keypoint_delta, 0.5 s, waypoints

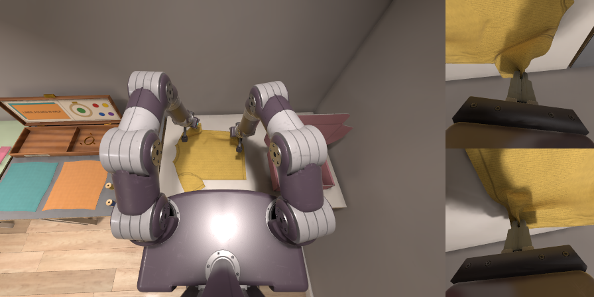R 73 805 521, -12 87 47, -99 -8 -11, 4. L -161 753 550, 2 87 49, -96 -12 26, 4. Base. Head 0 62. Camera 1647, 0 88 47, 100 0 0

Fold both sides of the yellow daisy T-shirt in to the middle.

R505503464486475535495476534 L498497443505481527497479532 B500500500
